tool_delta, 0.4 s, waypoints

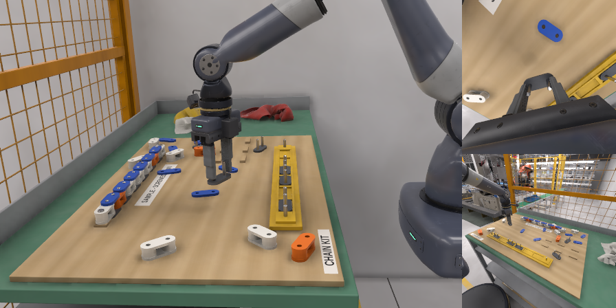R -41 316 941, -1 100 1, 59 0 81, 45. Base. Camera 422, -1 29 96, 100 5 0

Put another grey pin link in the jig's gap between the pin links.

R424605505499500451490 B500500500
